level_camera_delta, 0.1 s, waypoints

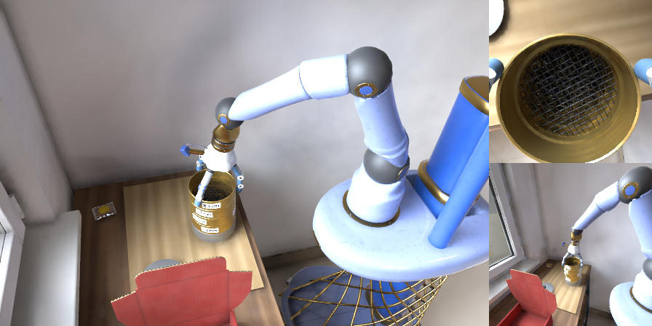R -69 814 788, -20 98 1, 44 8 89, 132, tips 0 -75 147, 64 36 147, -64 36 147. Base. Camera 1005, 2 68 73, 100 -2 0

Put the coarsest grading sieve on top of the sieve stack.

R500480500500501501510t500494500i506504500m494504500
